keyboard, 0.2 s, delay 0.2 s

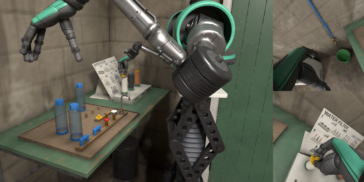R -90 331 1464, -1 100 0, -83 -1 55, 6, tips 14 36 124, 23 57 125, 6 57 125, -10 43 56, -22 42 51. L -203 80 536, 0 100 0, 100 0 -8, 96, tips 15 12 123, 21 -106 124, 4 -106 125, -13 -107 122, -28 -104 102. Base. Camera 542, 0 30 95, 100 -1 0

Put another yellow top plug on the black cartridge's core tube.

R> d15 r3 w44 x6
